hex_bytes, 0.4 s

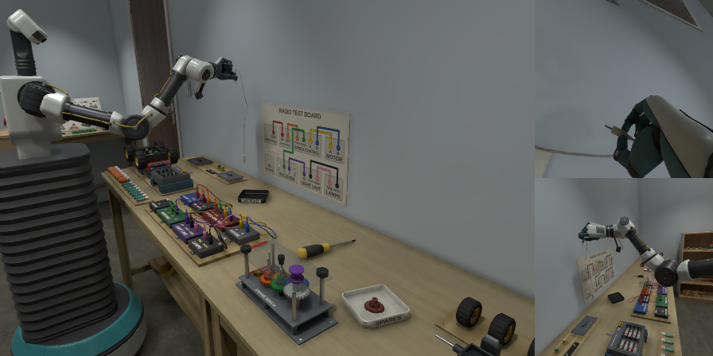R -129 51 1574, 86 24 44, -36 -32 88, 0, tips 18 35 107, 18 56 109, 6 45 62, -10 44 56, -23 43 50. Base. Camera 533, -1 31 95, 100 3 0

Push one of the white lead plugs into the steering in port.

A9E7138468CE9CD6E4FFF800800800800800800800800800800800800800800800800800800
